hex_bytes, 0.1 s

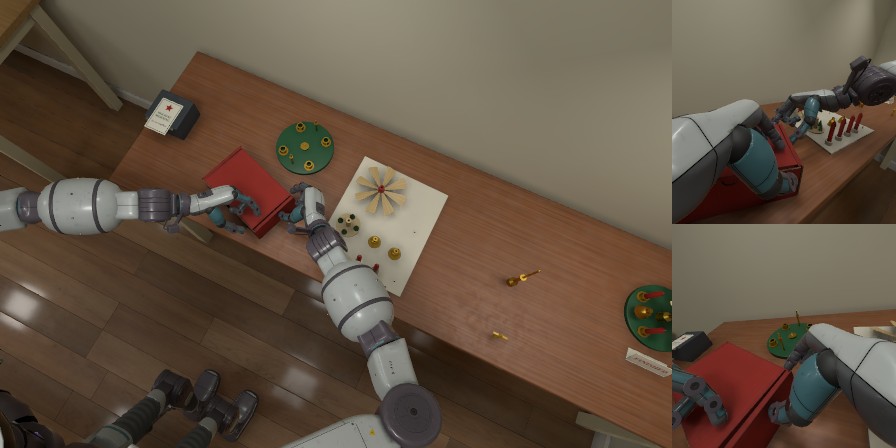R -140 1186 430, -66 70 27, 38 0 93, 39, tips 21 17 153, 21 98 154, 8 55 93. L -255 1160 367, 58 76 -31, -67 22 -71, 27, tips 21 -26 153, 22 -91 154, 9 -55 93. Base. Camera 2057, 0 96 29, 100 0 0

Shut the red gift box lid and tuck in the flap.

800800800800800800AB38008008008008008008008008007E782680E7AF7FC7E6C75800800800800800800800800800800800800
